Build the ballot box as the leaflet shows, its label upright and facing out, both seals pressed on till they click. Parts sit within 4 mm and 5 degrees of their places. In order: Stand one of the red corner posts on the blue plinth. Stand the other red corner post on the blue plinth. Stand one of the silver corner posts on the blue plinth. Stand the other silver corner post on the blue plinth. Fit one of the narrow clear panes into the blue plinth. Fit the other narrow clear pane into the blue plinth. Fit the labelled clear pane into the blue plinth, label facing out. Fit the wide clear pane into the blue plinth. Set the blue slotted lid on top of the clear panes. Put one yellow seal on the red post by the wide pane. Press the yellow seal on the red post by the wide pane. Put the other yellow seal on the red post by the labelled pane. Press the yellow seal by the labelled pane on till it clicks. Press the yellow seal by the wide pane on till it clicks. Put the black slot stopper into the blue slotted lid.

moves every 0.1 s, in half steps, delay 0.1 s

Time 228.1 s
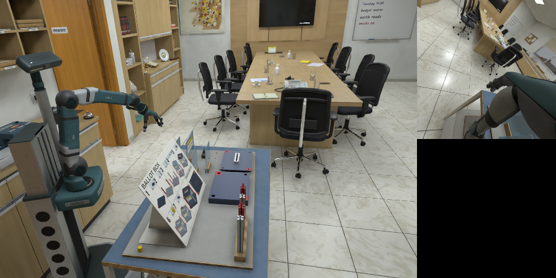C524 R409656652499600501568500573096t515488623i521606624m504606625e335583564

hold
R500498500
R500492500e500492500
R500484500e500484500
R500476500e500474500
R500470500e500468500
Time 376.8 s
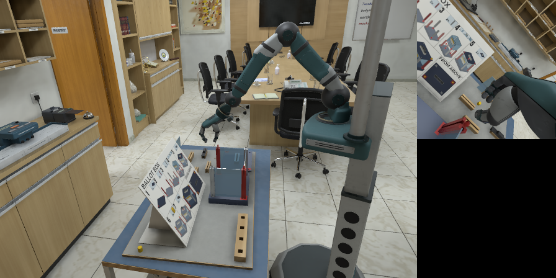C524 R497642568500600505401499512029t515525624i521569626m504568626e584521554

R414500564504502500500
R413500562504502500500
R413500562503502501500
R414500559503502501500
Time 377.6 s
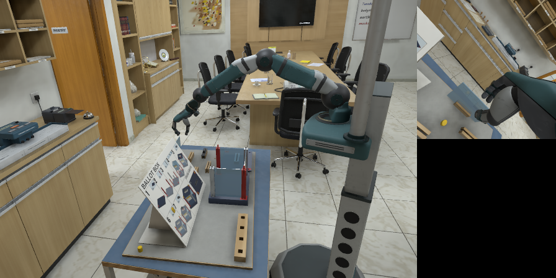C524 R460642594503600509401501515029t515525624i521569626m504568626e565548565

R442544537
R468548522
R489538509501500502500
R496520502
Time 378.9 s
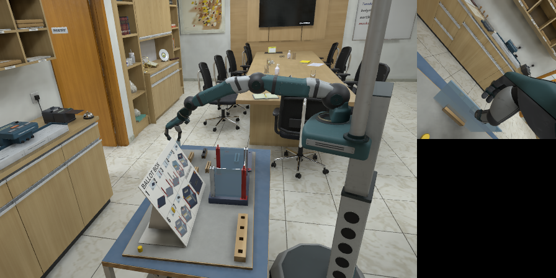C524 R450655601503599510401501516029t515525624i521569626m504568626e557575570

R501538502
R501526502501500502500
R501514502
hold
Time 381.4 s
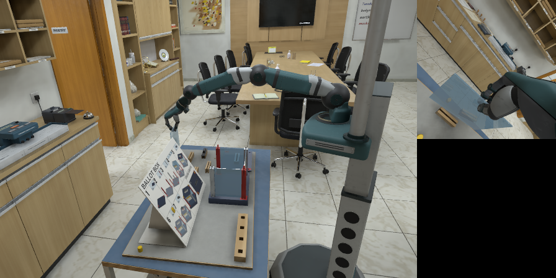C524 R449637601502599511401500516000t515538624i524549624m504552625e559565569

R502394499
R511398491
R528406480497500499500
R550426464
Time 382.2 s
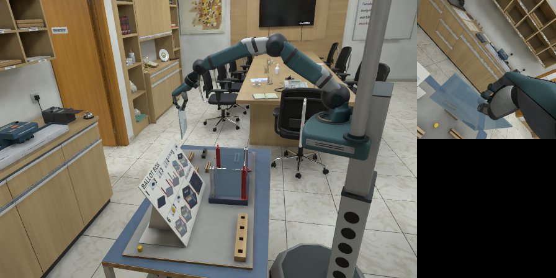C524 R466607589501600508401500516000t515538624i524549624m504552625e575532562

R582502436496500500500
R582502436494500500500t504524489
R584502435493500499500
R583504433493500499500
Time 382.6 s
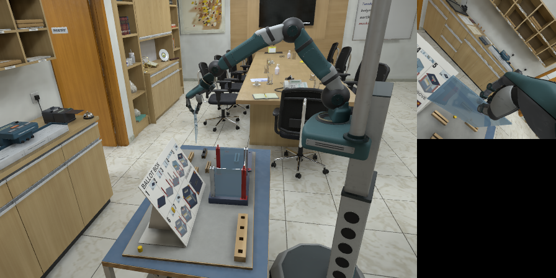C524 R484608576500600505401499516000t515537624i526548623m504552625e589518556

R581504434493500499500
R580502432493498499500
R580502432493498499500
R575504435493498499500t505525489i493487493m501490494
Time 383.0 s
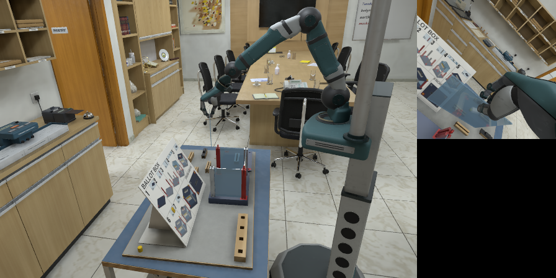C524 R502608562499600500401499515000t515537624i526548623m504552625e603509550

R568508440493498499500
R548520454493500499500
R525538470
R505544474496500500500
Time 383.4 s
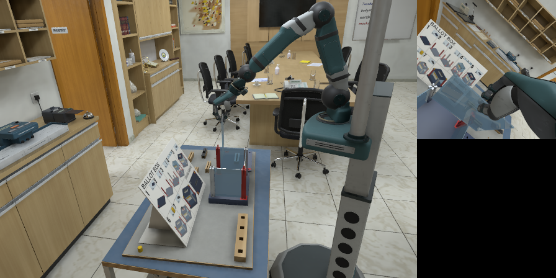C524 R515612551499600496401500515000t515538624i523549624m504551624e613505547

R494540466494500500500
R493532457494500500500
R494528459494500500500
R494524464494500500500m501493497
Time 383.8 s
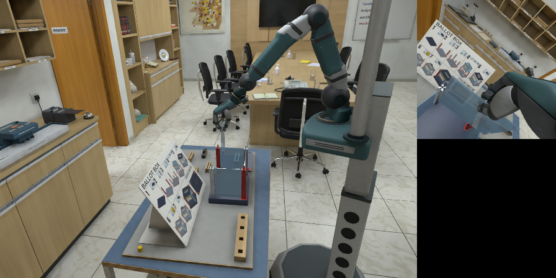C524 R514620544499600492401500515000t516538624i523550624m504550623e608506546

R495520472494500500500
R498514479
hold
R502494499
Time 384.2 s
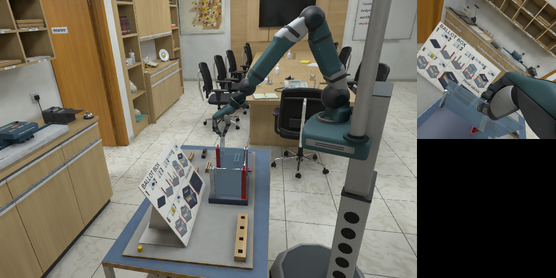C524 R513623539499599489401501515000t516538624i523550624m505550623e604508545

R502478510500500500500
R501464519502500499500
R499452524504500500500
R487458516
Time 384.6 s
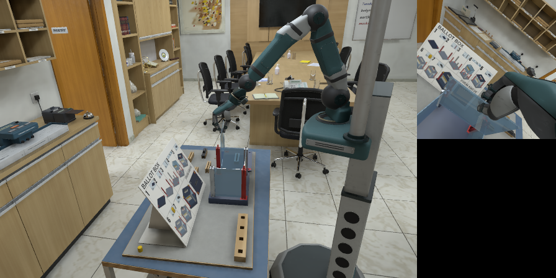C524 R513618542499600491401501515000t516538624i523549624m505551624e607507545

R465472499500500500500
R454488489497500499500
R462496486
R478498489498500501500
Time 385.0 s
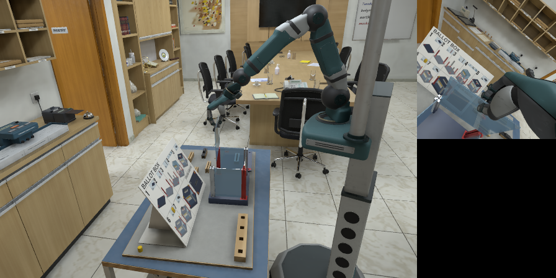C524 R506613542500600490401501515000t516538624i523550624m505551624e607507545

hold
R499498498
hold
hold
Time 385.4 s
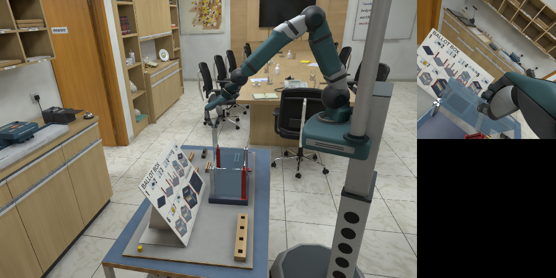C524 R505613541499599490401501515000t516538624i523549624m505551624e605508545

hold
R499502503498502501500
R497506503496506502500
R497512503496508502500
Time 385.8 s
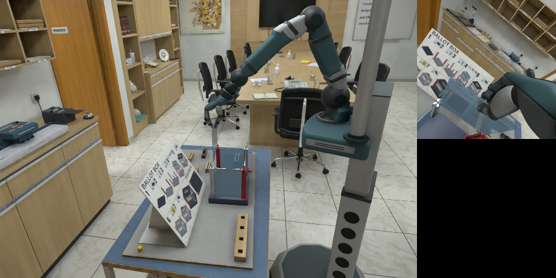C524 R504613541499599489401500516000t516538624i523550624m505551624e605508545

R497516503496506500500
R499518503
R501514502498502501500
R501508502
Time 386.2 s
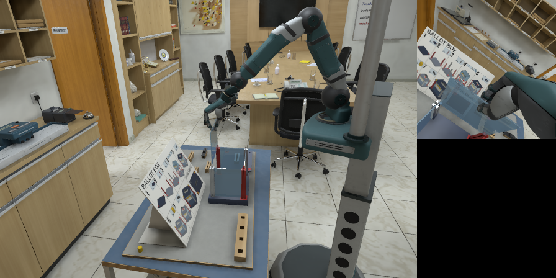C524 R504617541498599487402501520000t516538624i523550624m505551624e602509545

hold
R500500500t506525489
hold
hold
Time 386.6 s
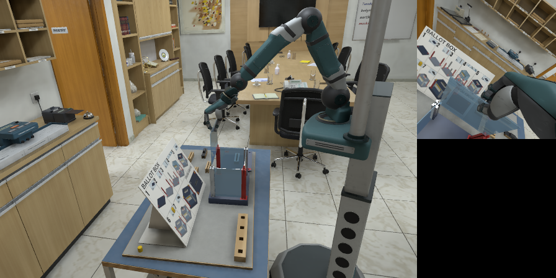C524 R504617542498599486402501520000t516538624i523550624m505551624e602509545

hold
R504500498500498500500
hold
R504498498500498500500
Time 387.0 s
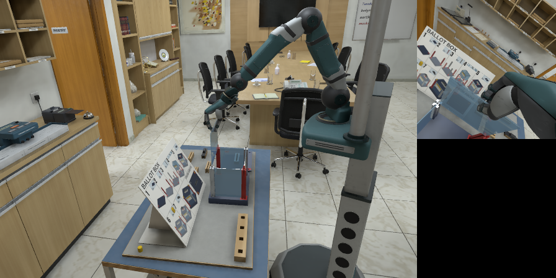C524 R504618541498599487402500520000t517538624i523550624m505551624e602509545

R502498499
hold
R500500500500500500500
R500504500
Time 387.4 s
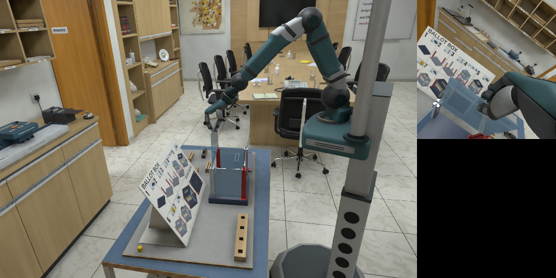C524 R504617541498599487402500519000t517538624i523550624m505551624e602509545

R500510500
R502508504
R500502506
hold
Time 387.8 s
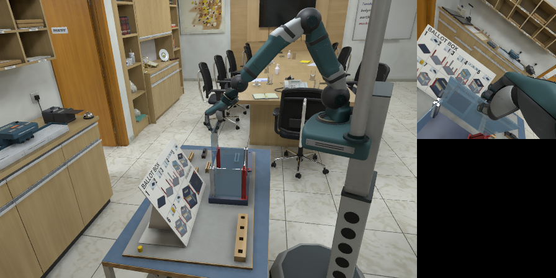C524 R504619542498599487402500519000t517538624i523550624m505551624e601509545

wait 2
R501500502
R501504502
R500510500
R500514500
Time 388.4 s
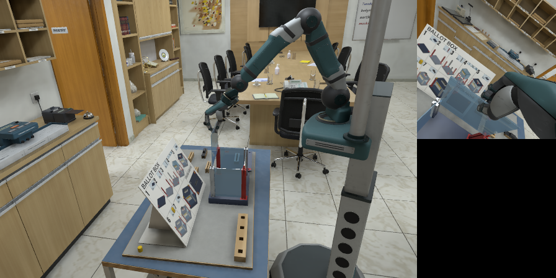C524 R504619542498599487402500519000t517538624i523550624m505551624e601510545

R500512500
R501506502
hold
hold
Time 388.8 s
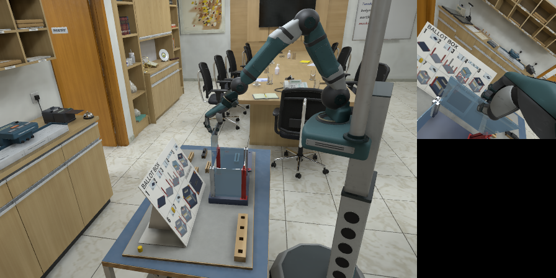C524 R504622542498599487402500519000t517538624i523550624m505551624e599510545

hold
hold
R500520494
R500544489
R499568492
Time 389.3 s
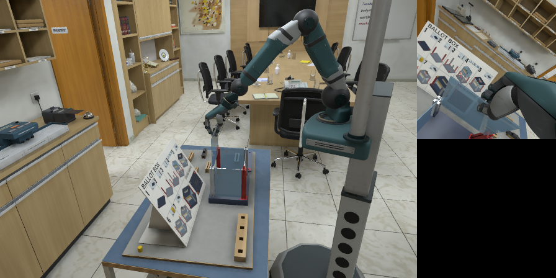C524 R504625541498599487402501519000t517538624i523550624m505551624e598511545

R499582498
R500590500
R500588500
R502580499
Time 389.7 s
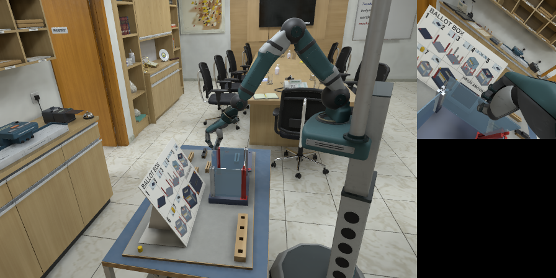C524 R504643541498599487402501519000t517538624i523550624m505551624e587518545

R503568501
R501550502
R500532500
R502514499
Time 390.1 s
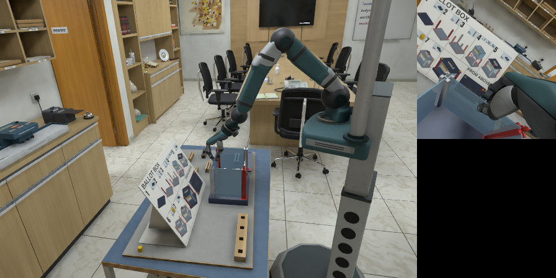C524 R504656541498599487402501519000t517538624i523550624m505551624e577526545

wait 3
R500502500t503519492i497488494m500495497
Rt501507498i499496498m500498499
Rt500499500i500501500m500501500
Rt500497500i500503500m500503500
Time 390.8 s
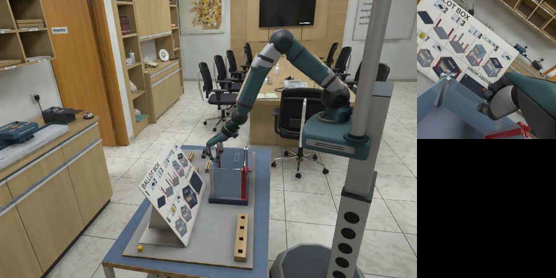C524 R504657541498599487402500519000t517537624i524550624m505551624e576527545

Rt500495500i500505500m500505500
Rt500483500i501520501m500516501
Rt499483500i500522501m500520501
Rt499489500i499516501
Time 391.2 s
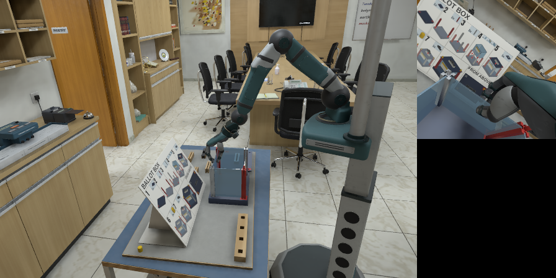C524 R504657541498599487402500519013t516530624i524558625m505558624e576528545

Ri497506500
hold
hold
hold
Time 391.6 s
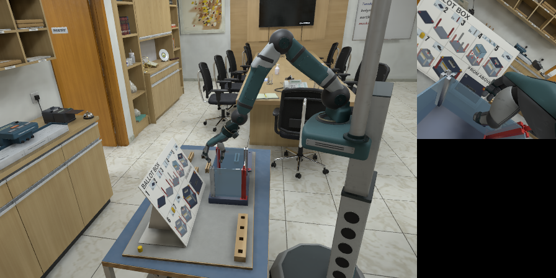C524 R504657541498599487402500519039t515519624i522573625m505574625e576528545

R500496500i500501500
R500476500
R501452502
R506432508
